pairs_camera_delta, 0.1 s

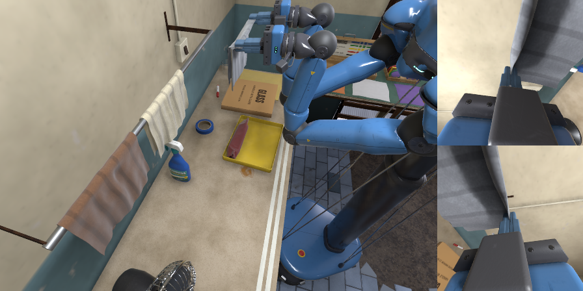R 121 -445 811, -95 -12 29, -13 -68 -72, 3. L 62 -294 681, -95 -13 28, 13 68 72, 3. Base. Camera 1845, -1 -66 -75

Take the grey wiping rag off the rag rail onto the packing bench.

R: position x=-1 y=+9 z=+4 rotation rx=-0.3 ry=+0.4 rz=-1.0 grip=+3 | L: position x=+0 y=+9 z=+4 rotation rx=-0.3 ry=+0.4 rz=-1.0 grip=+3 | base forward=+0 left=+0 turn_left=+0.0
